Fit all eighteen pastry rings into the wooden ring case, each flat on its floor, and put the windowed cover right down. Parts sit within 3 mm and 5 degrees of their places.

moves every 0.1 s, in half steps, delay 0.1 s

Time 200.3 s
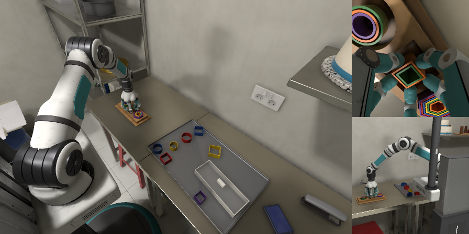C544 R428689467500600500569500428039t500472647i525492646m516522646r484522646l474491646e425560388

Ri507498500m504505500r496505500
Ri505499501
Rm502502501
Rt500498500m502502501r499502501l499499500
Ri502499501m501503501
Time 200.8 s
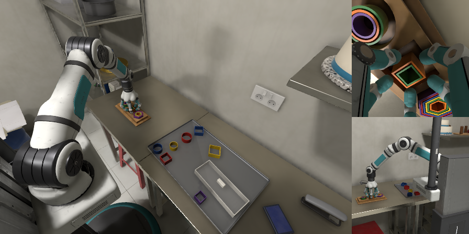C544 R428688467500600500569500428051t500466646i531490646m519526646r480527646l469489646e425560388

Rt500498501m501503501
R500488497i502499501m501503501
R501472496t500501500i503499501
R504446491t500501500i501500500m501500500
R512420481m500499500
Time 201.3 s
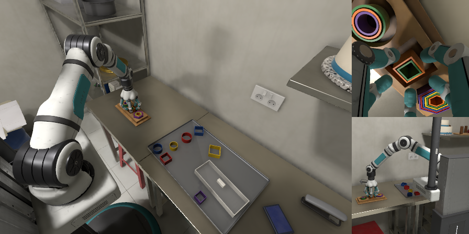C544 R428683466500600500569500428053t500466647i533489647m520529647r480528647l468489646e425556386

R525414464i499500500
R542428441500502500500
R555452424
R562474414
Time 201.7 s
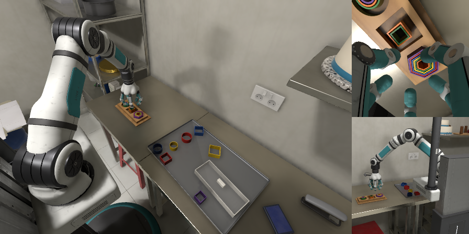C544 R437668455500600501568501427052t500466647i532489647m520528647r480528647l468489646e429541376

R563490410
R564498408
R564498408498502499500
R567498408
